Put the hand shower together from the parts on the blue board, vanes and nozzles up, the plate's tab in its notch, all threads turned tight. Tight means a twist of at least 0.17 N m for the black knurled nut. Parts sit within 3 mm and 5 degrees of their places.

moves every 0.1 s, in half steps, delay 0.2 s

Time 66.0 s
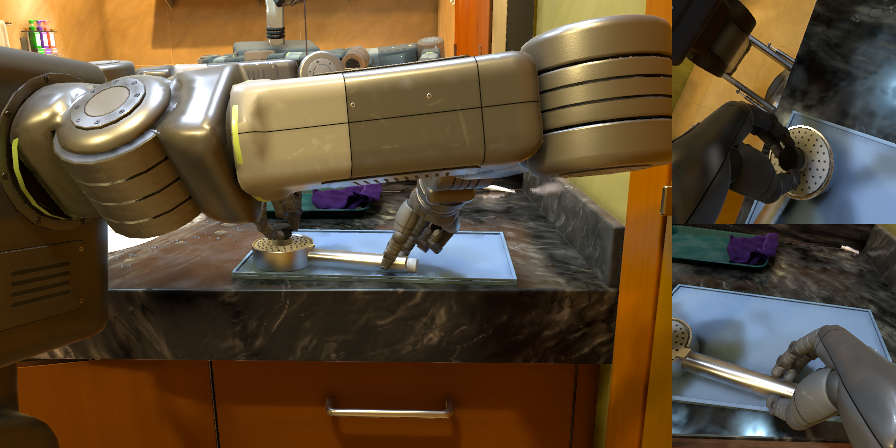C516 R517573462454587519537500593019t516527624i524560625m506562625r490543556l478542551e541511355 L478565475511599510572485568020t515471624i524434625m506437625r490457556l478458551e419515471

L496496499500494500500t500501500i500499500m500499500
L496498499500490500500t500501500i500498500m500498500e500494500
L496498499501484498500t500501500i500498500m500497500
L498498499501466498500t500502500i500497500m500497500
L498498499500444500500t501505499i500496500m500493500r500501502l500501501
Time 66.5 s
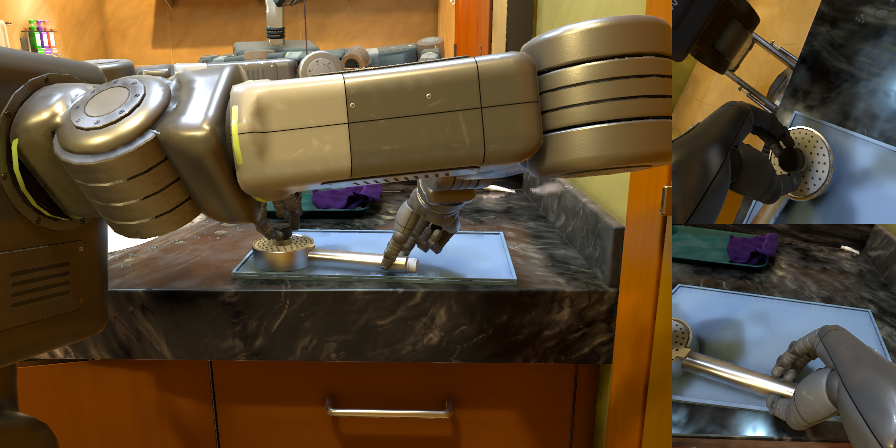C516 R517573462454587519537500593019t516527624i524560625m506562625r490543556l478542551e541511355 L478565475511599511569485571025t514473625i524432625m506435625r490457556l478458551e419514471

L496498499500416500500i500498500r501503503l500500503
L497498497501398498500t500503500i500499500r500502506l500501503e440506551
L498498499499388497500r500501504l501502506
L499496497498386499500e426496551
L499498497498384499500r500500502l500500503
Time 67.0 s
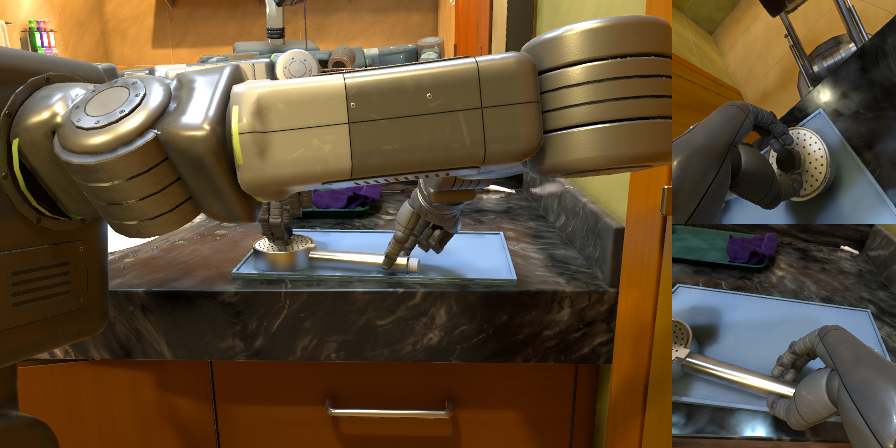C516 R517573462454587519537500593019t515527624i524560625m506562625r490543556l478542551e541511355 L478565476502599516512484598035t515478624i524429625m506428625r490460560l478459554e410516479

L500496500501386498500r500500502l500500502
L500498500501386498500r500500502e433470530
L500498500499388497500r500500502
L498496499499392497500r500500502e462430506
L498496499498398499500r500500502
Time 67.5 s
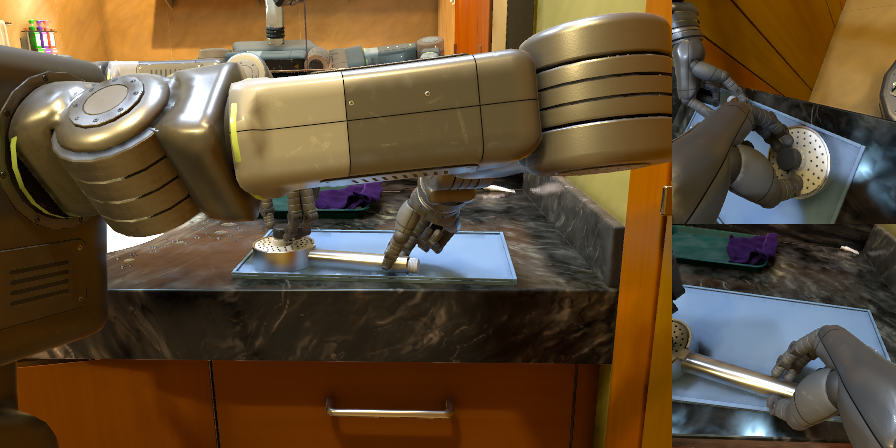C516 R517573462454587519537500593019t515527624i524560625m506562625r490543556l478542551e541510355 L478565476487599509418484554035t515478624i524429625m506428625r490460564l478461559e388510491

L498496499498400499500e496416482
L500498500498402499500
L497498501500402500500
L498498499500402500500e534432457
L497498501500400500500
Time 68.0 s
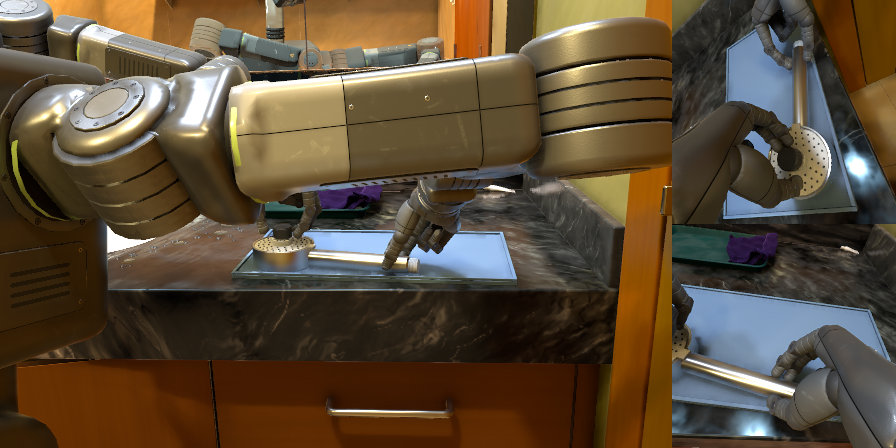C516 R517573462454587519537500593019t515527624i524560625m506562625r490543556l478542551e541511355 L477565476484599497403484480035t515478624i524429625m506428625r490460566l478461559e386494488

L497496501500394500500e548476464
L496498501500388500500e546526488
Rt504516496m500489494e499496502 L496498499501386498500e549568504
L498500499501384498500e552594507
Re501506498 L496500499500386500500e557606500
